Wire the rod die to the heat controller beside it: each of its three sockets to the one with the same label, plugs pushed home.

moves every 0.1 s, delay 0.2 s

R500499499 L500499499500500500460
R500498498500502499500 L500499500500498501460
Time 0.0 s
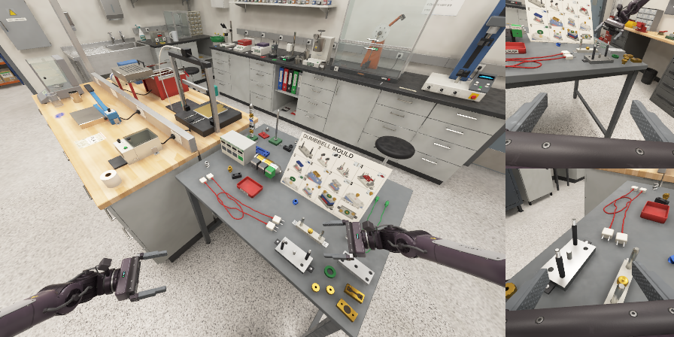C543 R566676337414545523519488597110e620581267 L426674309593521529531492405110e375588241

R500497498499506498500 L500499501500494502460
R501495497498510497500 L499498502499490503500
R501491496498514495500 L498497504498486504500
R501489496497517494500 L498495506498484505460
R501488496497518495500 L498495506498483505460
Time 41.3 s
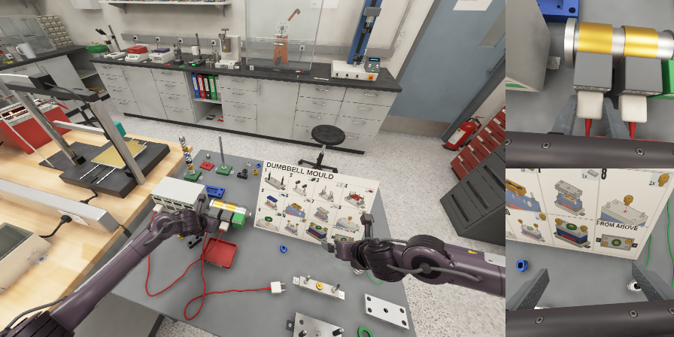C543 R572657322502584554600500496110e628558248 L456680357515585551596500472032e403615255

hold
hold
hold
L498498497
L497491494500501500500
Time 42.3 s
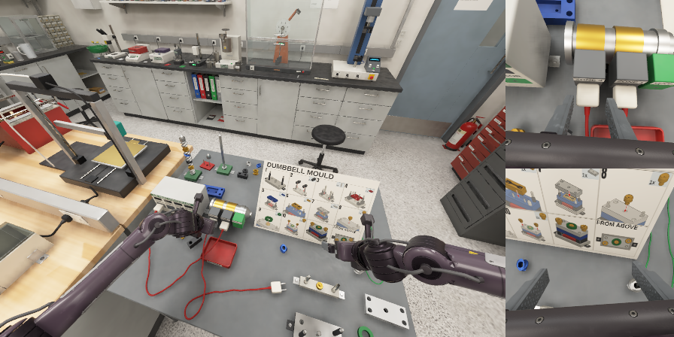C543 R572657322502584554600500496110e628557248 L456671351520584550593500463042e397613251

L520488471500519500500
L524492470500518500500
L529495469500518499500
L532496468500518499500
L535497467500518500500e506505502
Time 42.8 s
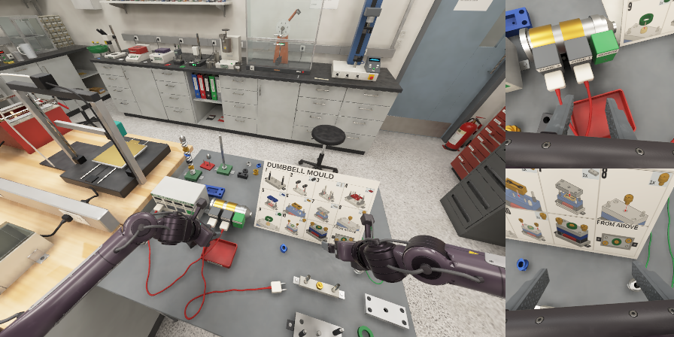C543 R572657322502584554600500496110e628557248 L466663335535584541576500435039e392610248

L536497466500518500500e509507503
L536498466500518500500e510507505
L536499466500518499500e511507506
L534500467500518499500e512507507
L532502468500519500500e513507508
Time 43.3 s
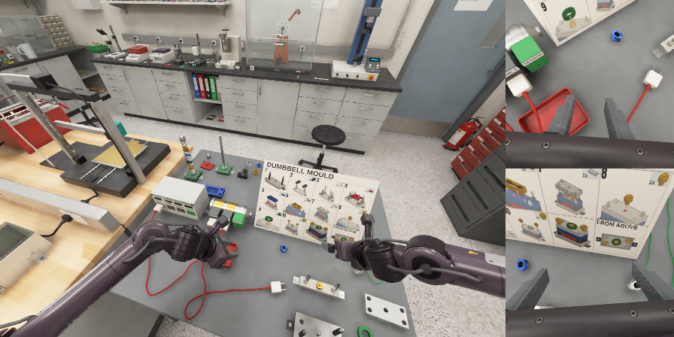C543 R572657322502584554600500496110e628557249 L484662319546584528552500415039e395613249

L529506470500519500500
L526511473500518499500
L522518479500517499500
L518524485500515500500
L512524492500511500500
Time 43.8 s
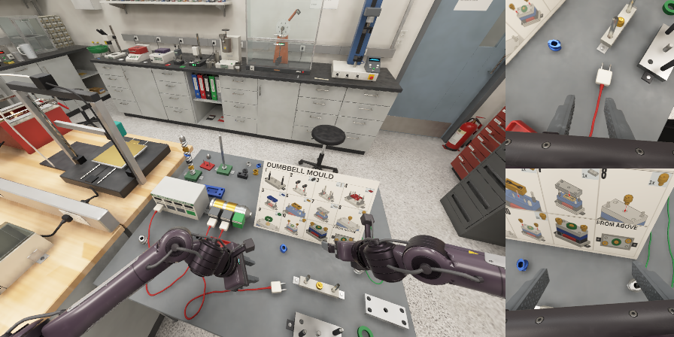C543 R572657322502584554600500496110e628558249 L501665303554584511519500402039e402616253

L506519497500507500500
L502509499
L499502498
hold
hold
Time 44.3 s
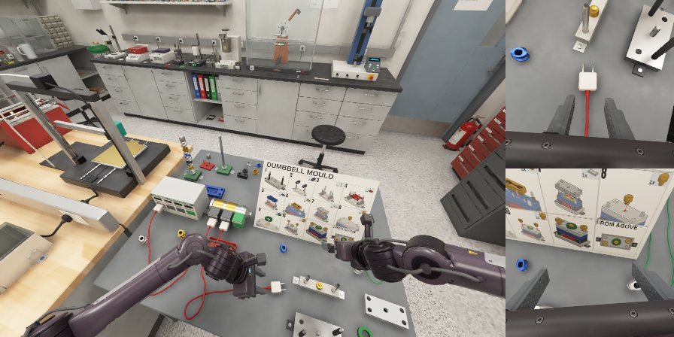C543 R572657322502584554600500496110e628558249 L507675299555584501501500400039e407618256

L507504500500498499500
L514509502500497499500
L518513502500496500500
L518515502500496500500
L516517501
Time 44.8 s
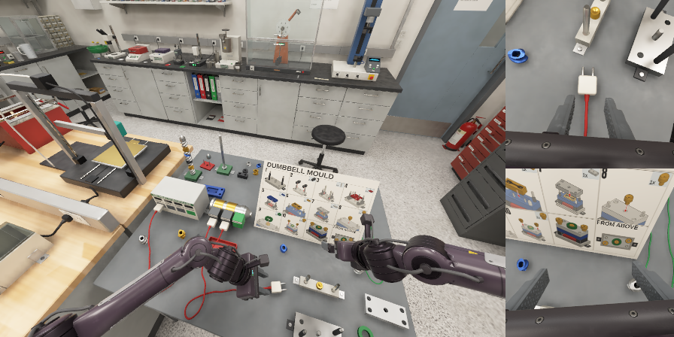C543 R572657322502584554600500496110e628558249 L511678299555583502504500400039e410620255

L511517501e514506499
L507515500
L505514499
L503512499
L501509499
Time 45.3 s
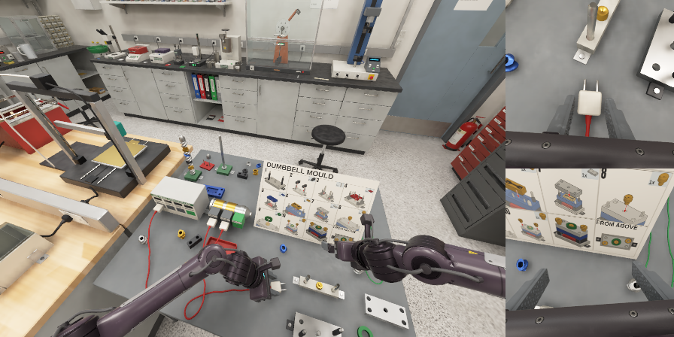C543 R572657322502584554600500496110e628558249 L518688300555583503507499400039e417623255

L500505499
hold
L499502499500499500461
hold
hold
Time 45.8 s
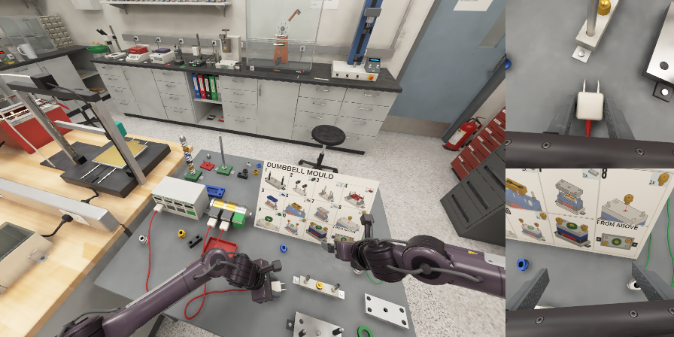C543 R572657322502584554600500496110e628558249 L520691301556583504507500400039e418623255

hold
hold
hold
hold
hold
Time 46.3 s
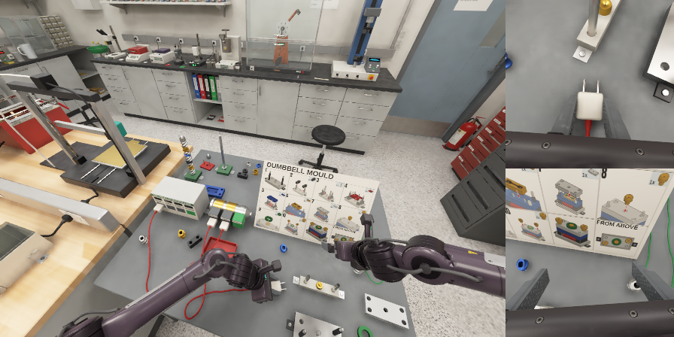C543 R572657322502584554600500496110e628558249 L519691301556583504508500400032e418623255

L499491498
L497480499500498501500
L493465503500495500500
L486457505500492499500e488497497
L478455507500490499500
L472457509500489499500
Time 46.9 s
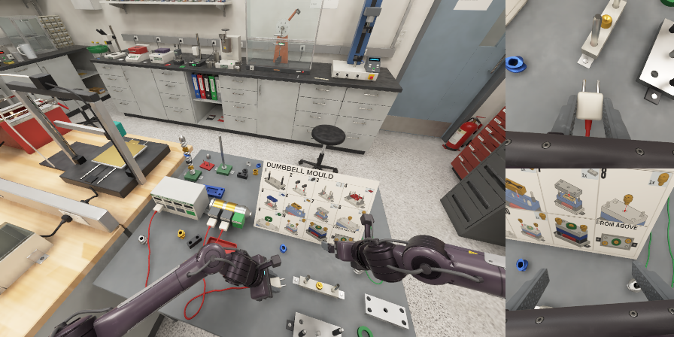C543 R572657322502584554600500496110e628558249 L517680301555583507513500401032e415622255

L468460512500490499500
L466463513500491499500
L465464514501491499500
L463466515501490499500
L461468515500490498500
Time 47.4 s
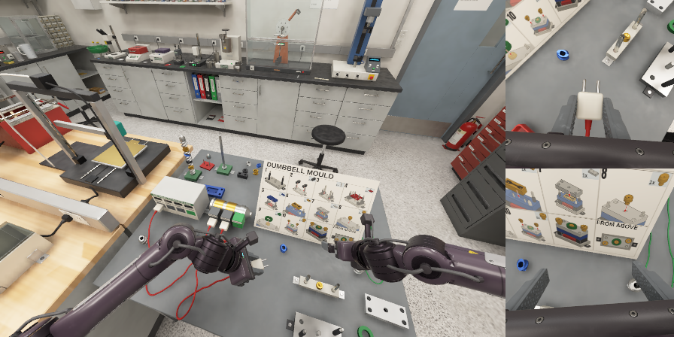C543 R572657322502584554600500496110e628557249 L501657308554582518532500405032e404617254

L460470516500490499500e473477500
L459473518501490499500e473474500
L458476519501490499500
L456480520500490499500
L455484522500489500500
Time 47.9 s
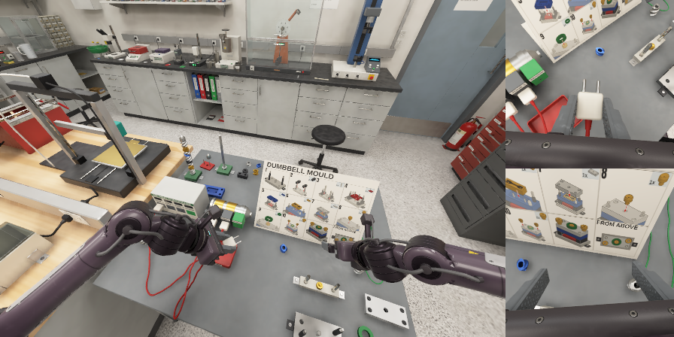C543 R572657322502584554600500496110e628557249 L477640319551580530551500414032e387604251

L454490523500489500500
L453496524500489500500
L453504524500488500500
L454511523500488500500
L456518521500489501500
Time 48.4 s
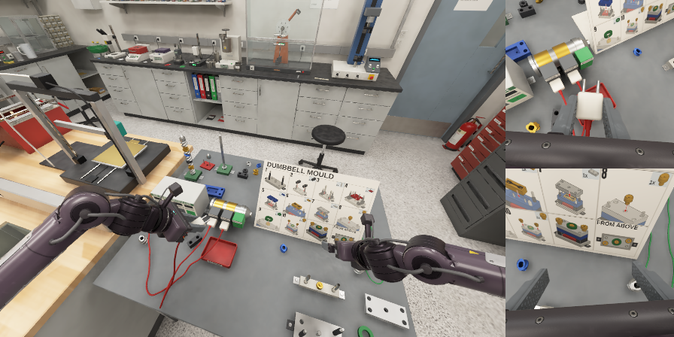C543 R572656322502584554600500496110e628557249 L455635331545580539567499425032e380596247

L458523520500489502500
L461529518499489501500
L463533516499489501500e504508496
L466536514499489501500e507511498
L469538514499489501500
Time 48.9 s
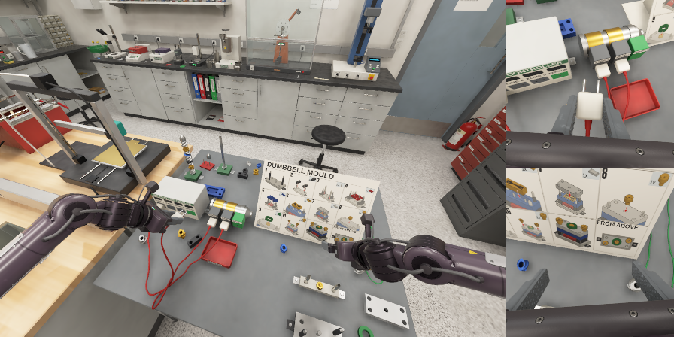C543 R572656322502584554600500496110e628557249 L432648342535582546581499441032e378594242

L472540516499489501500
L477541518499488501500
L485539522499487501500
L493536524500487501500
L499526520500490501500
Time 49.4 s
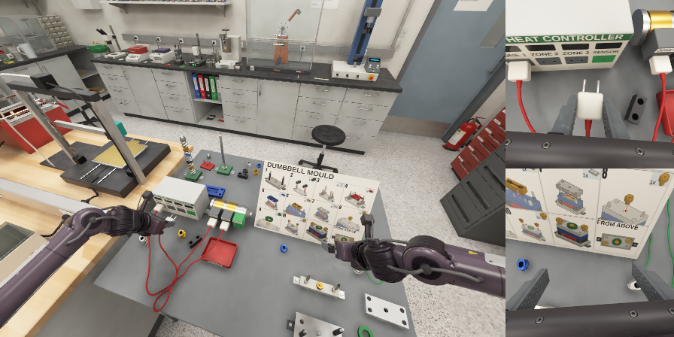C543 R572657322502584554600500496110e629558249 L416673354522583551593499463032e385603245

L503515514500494501500
L503505507
L501500501
hold
hold
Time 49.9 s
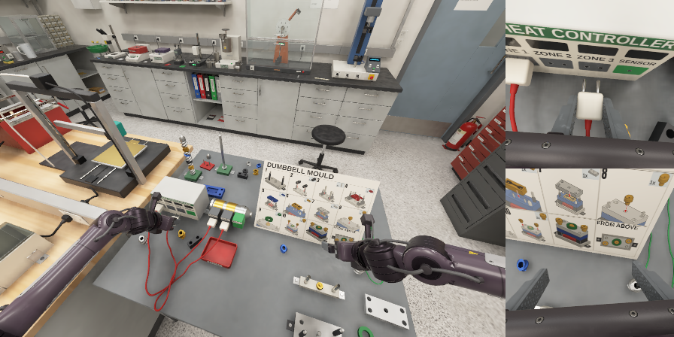C543 R572657322502584554600500496110e628557248 L415681360515584552596500472032e390607250

hold
hold
L501499499
L501499499
L501499499
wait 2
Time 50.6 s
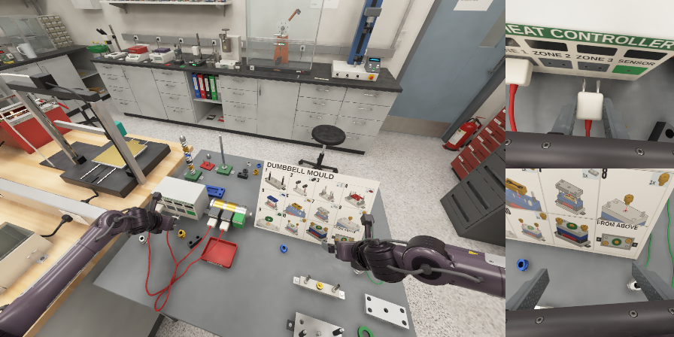C543 R572657322502584554600500496110e628557248 L416681360516584552596500472032e390607250

L501498504501500500500
L502496508
L503497508501501500500
L502498507
L502499507
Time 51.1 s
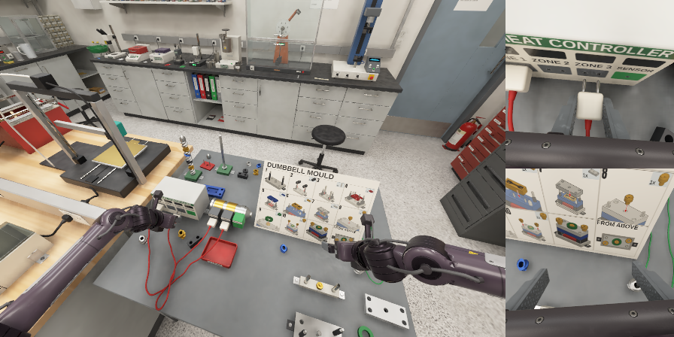C543 R572657322502584554600500496110e629557248 L416680363516583553596500472032e391607252

L502498507
L503498509
L504498511
L505498514
L505498516
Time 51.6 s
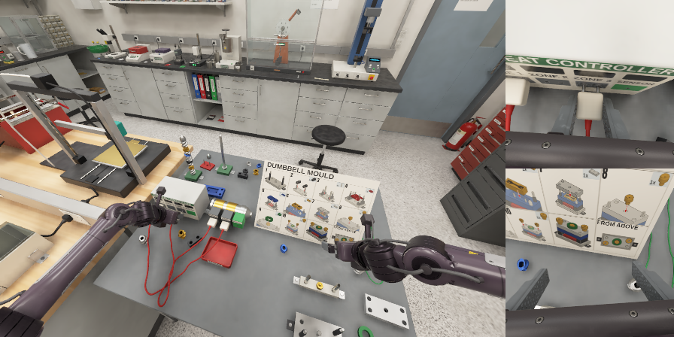C543 R572657322502584554600500496110e629557249 L418680367516584553596500471032e393607256

L506498518
L506498521503499499500
L505498518
L504498517
L503498512
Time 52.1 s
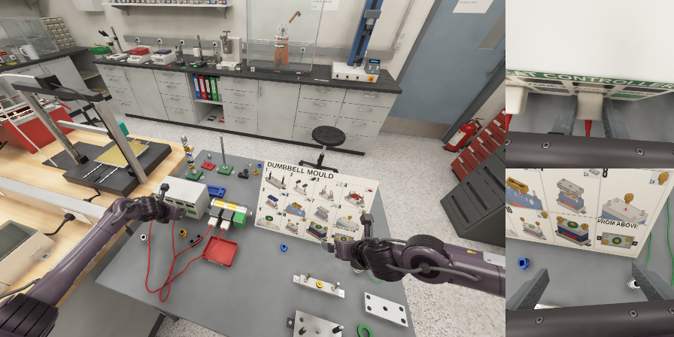C542 R572657323502584555600500496110e629558252 L419681372516584552596500472032e397607264

L501498506
L501498501e499504493
L500498498
L501498498
L501498498
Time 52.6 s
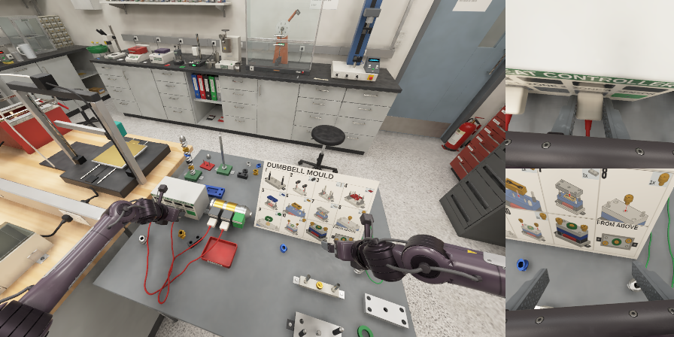C543 R572657322502584554600500496110e629558249 L418680369516583553596500472032e395608258

hold
hold
R509501502500500500460 L501498498501500500510
R520502506501501500460 L500496497
R532502506501501500460 L498489492
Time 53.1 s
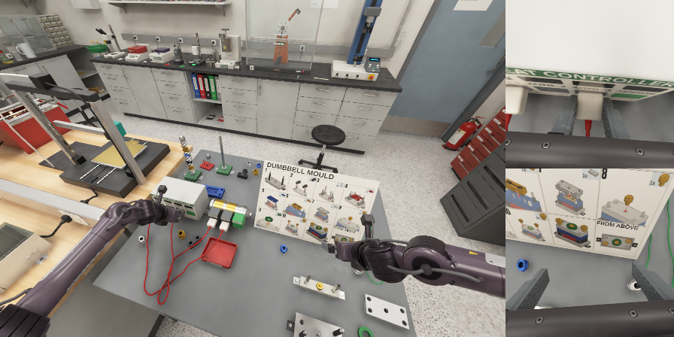C543 R572657322502584554600500496110e629557248 L418680368516583553596500472032e395608257

R542501503501500500500 L496478486
R548497499 L494466478
R549495498501500500460 L493464475
R549496501501499500460 L492470478500501499500
R548497506501499500462 L493478481
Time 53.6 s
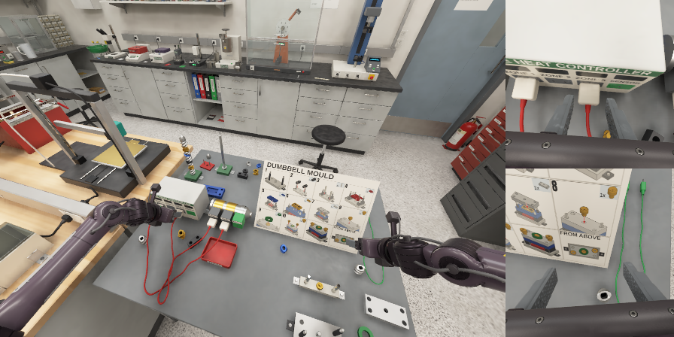C543 R596657325503583556600500495073e628546241 L416668361515583554596501472042e387604250

R548498511e500497493 L495483484
R547499514501500500500 L496485487
R545501518 L498490492
R544503521501501500500
R541504526
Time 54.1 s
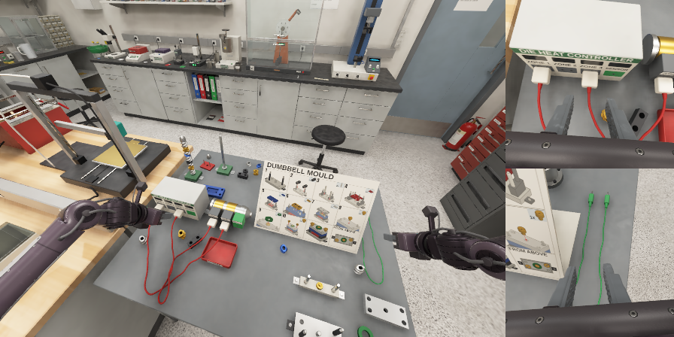C543 R622657332502582557600500496035e628545239 L414659354517583554596500471042e381599243

R536506531501501500500
R526509537502502499500
R515512541502503499500
R501514543502504499500
R490516542502504499500
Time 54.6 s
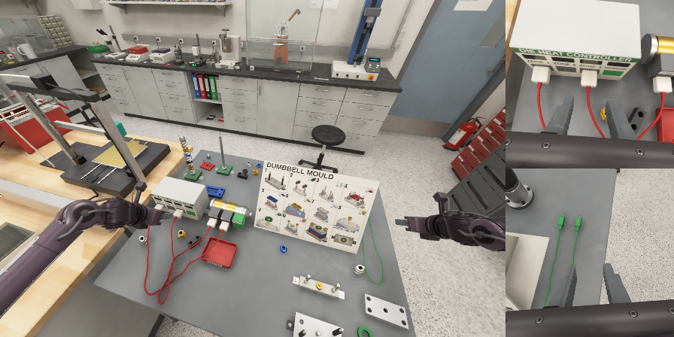C543 R639661348503581558600500494035e628555247 L414659354517583554596500471042e381599243

R485520538502503499500
R486523531502502499500
R492521519502502499500
R497515508
R500508501
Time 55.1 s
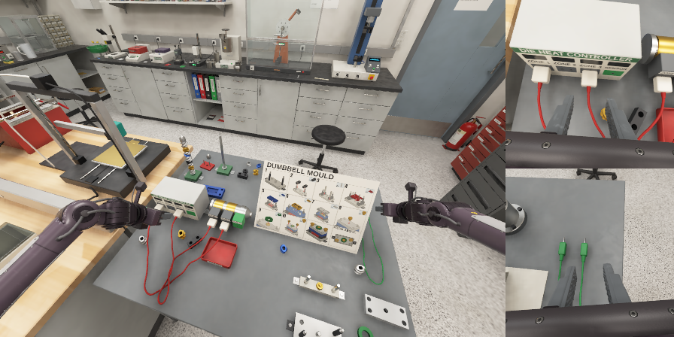C543 R635674369507579561599500488035e622576264 L414659353517583554596500471042e381599242

hold
hold
hold
hold
hold
hold
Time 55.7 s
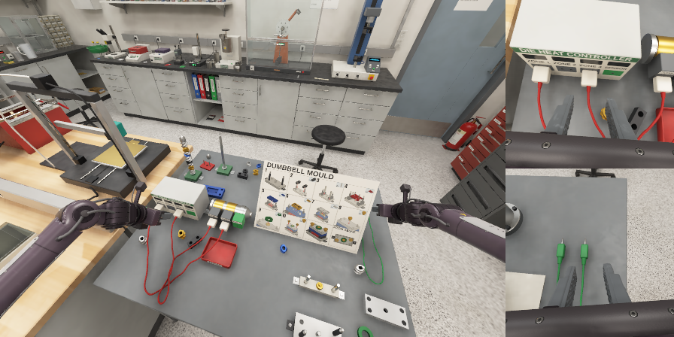C543 R635676370508579561599500488035e621577265 L414659353517583554596500471042e381599243

L498499499
hold
hold
hold
R497504507500503500500 L500500498
R496510515500507500500
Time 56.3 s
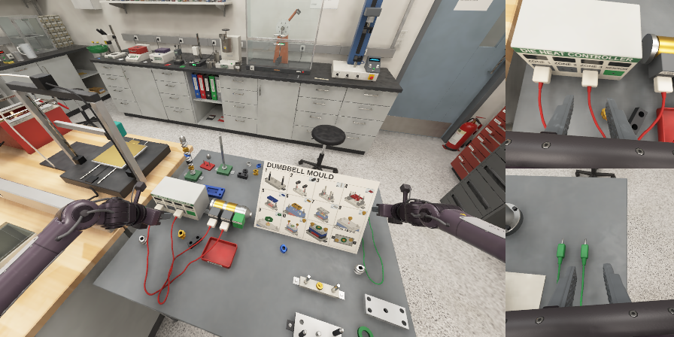C543 R635676370508579561599500488035e621577265 L413659353517583554596500471042e381599243

R495514520500508500500
R496516520500507500500
R498518515500504500500
R501517511
R502514506
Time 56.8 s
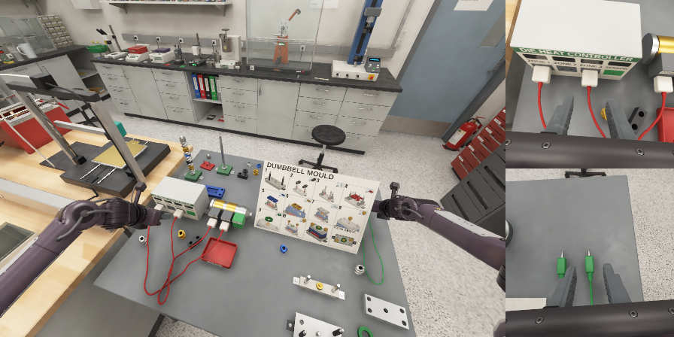C543 R633683379514579560597500477035e615585273 L413659353517583554596500471042e381599242

R501511503
R500509501
R499507499
R499503499
hold
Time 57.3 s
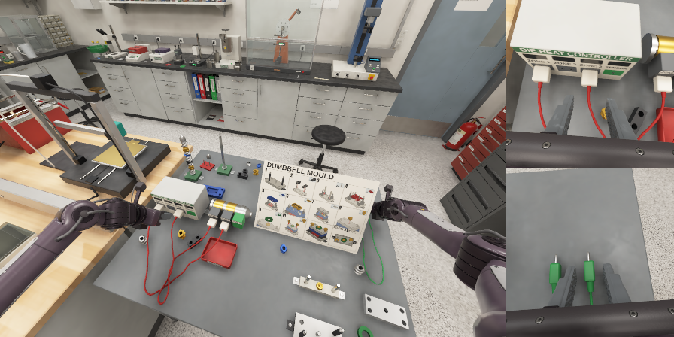C543 R634691382514579560597500477035e606592281 L414659353517583554596500471042e381599243

hold
hold
R499502498499500500465
hold
hold
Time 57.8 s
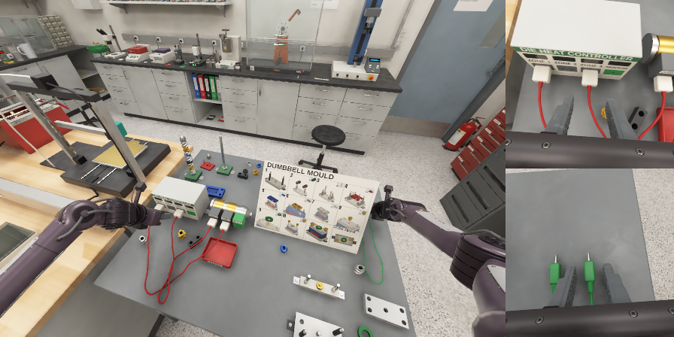C543 R634691383515579560597500477035e605592282 L414659353517583554596499471042e382599243

hold
hold
hold
hold
hold
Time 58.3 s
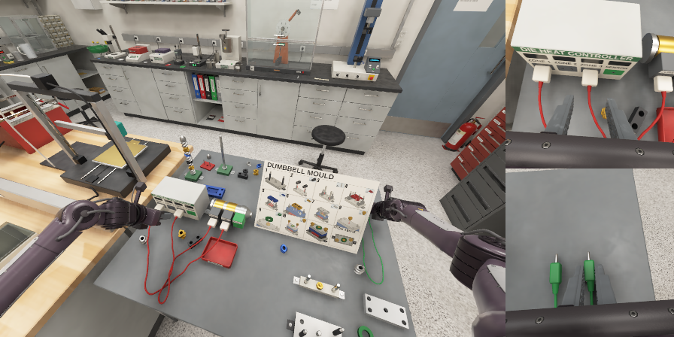C543 R634691383515579560597500477012e605592282 L414659353517583554596499471042e382599243

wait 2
R501493498 L501491501500501500500e502503504
R503482496 L501482503
R507471492 L502473504500502501500
R507465486 L501468504500502501500
R507459480 L500473503500502500500
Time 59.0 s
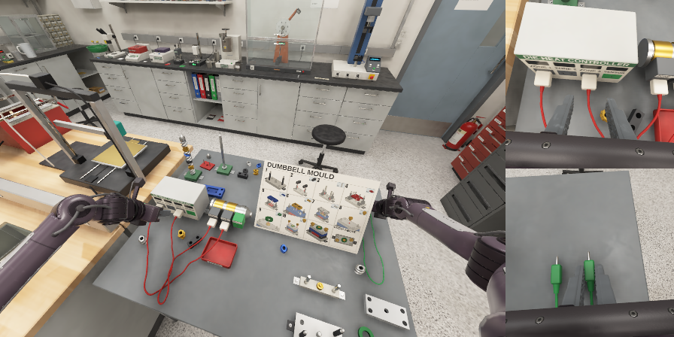C543 R635686381515579559597499477012e609589278 L414654354517583553595500470042e381599243

R507456475 L500482501
R505456472 L500492500
R502457471500500501500
R499457469500502501500 L499500499
R497458467500503500500
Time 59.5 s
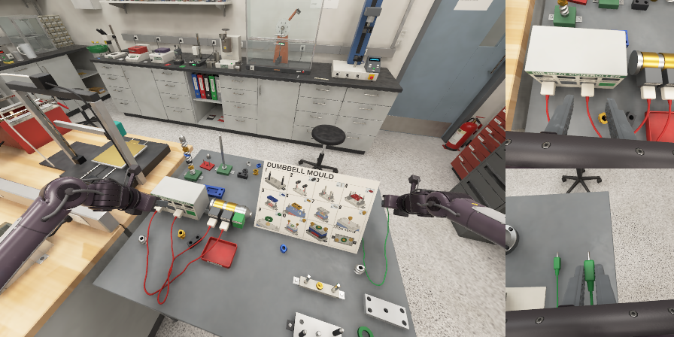C543 R638661368515579560597500476012e625569260 L414644356518583553595500468042e380596248

R494461464499505500500
R492463462498506501500
R489464462499507501500
R488466462499508501500e499476470
R488470463498509501500e497480472
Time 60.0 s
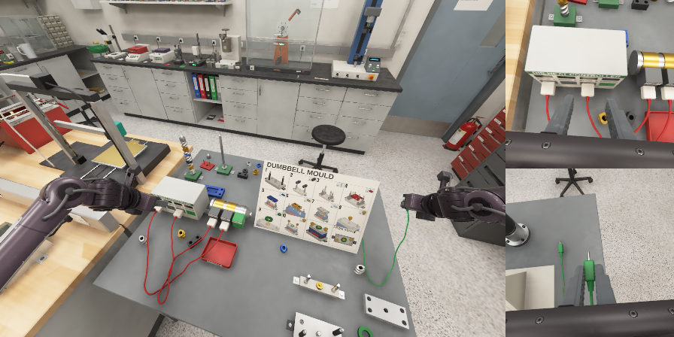C543 R636642351519580557595500468012e628553246 L414644356518583553595500468042e380596248

R487473465498509501500
R487476466498509500500 L500500499
R488478470499508500500
R491483476499507501500
R493488482499505501500
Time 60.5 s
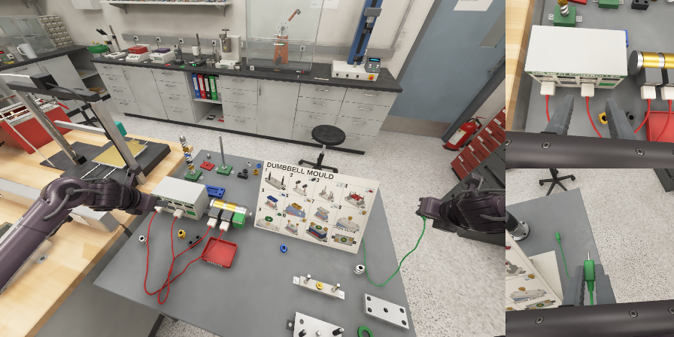C543 R629626330528581551588500452012e626538228 L414644357518583553595500468042e381596249

R496494490
R499498497500501500500
hold
hold
hold
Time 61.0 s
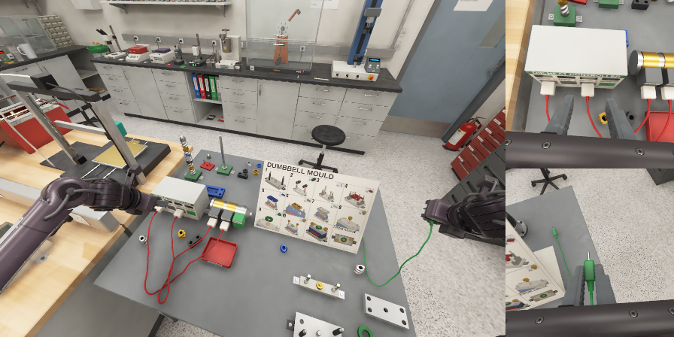C543 R627623326530582549585500448012e624536225 L414644357518583553595500468042e381596249

hold
B499503495
B498509485
B498515473
B497521464
B496527455
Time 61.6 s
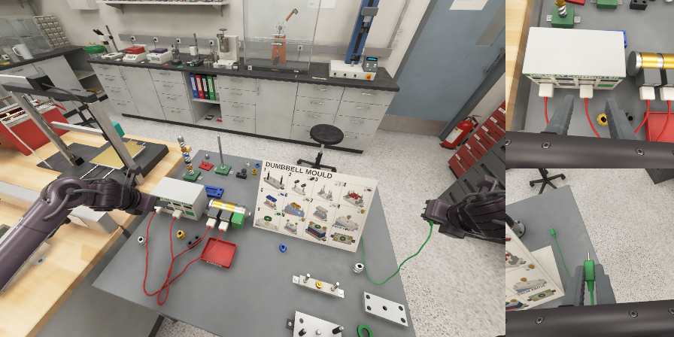C543 R627623326530582549585500448012e624536224 L414644356518583553595500468042e380596248

B496532446
B496536439
B496539433
B496542428
B496544424
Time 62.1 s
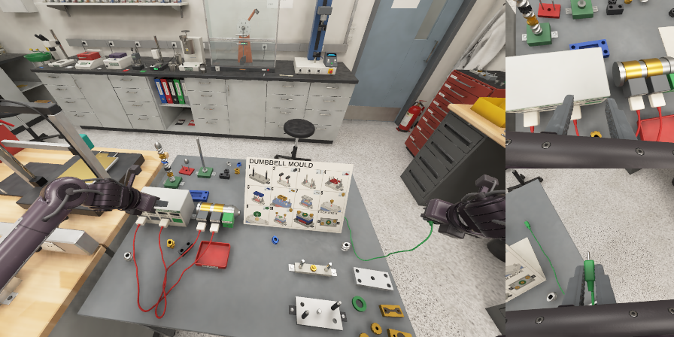C543 R627623326530582549585500448012e624536225 L414644357518583553595500468042e380596249

B496545422
B496546422
B495545423
B495544425
B496541429
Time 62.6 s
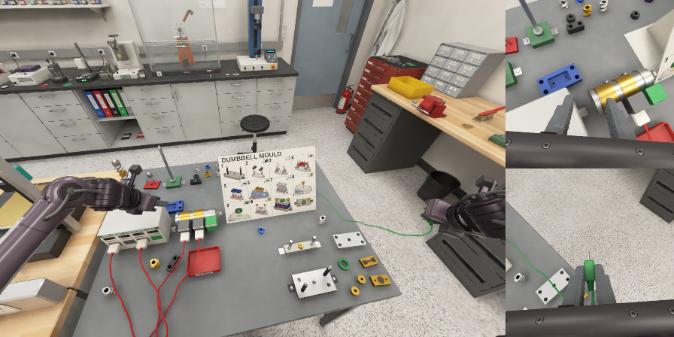C543 R627623326530582549585500448012e624536225 L414644357518583553595500468042e381596249

B496538435
B496534442
B497530449
B497524457
B497519467
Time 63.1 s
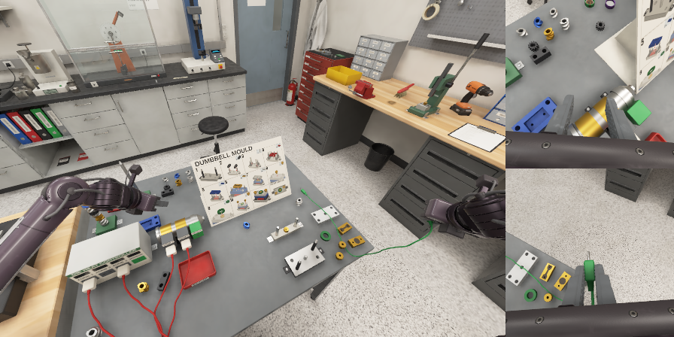C543 R627623326530582549585500448012e624536223 L415644357518583553595500468042e380596251

B498513478
B499507489
hold
hold
hold
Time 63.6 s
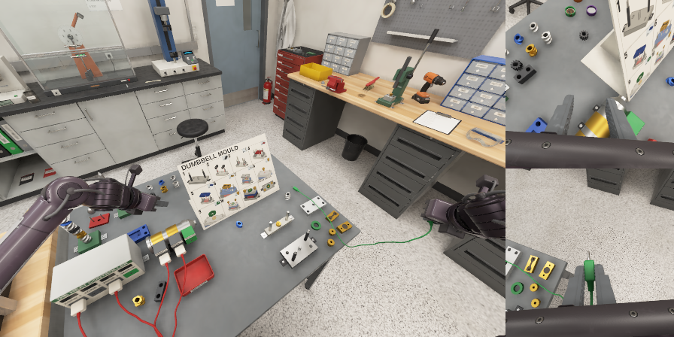C543 R627623326530582549585500448012e625536225 L415644357518583553595500468042e382596249

hold
hold
hold
hold
hold
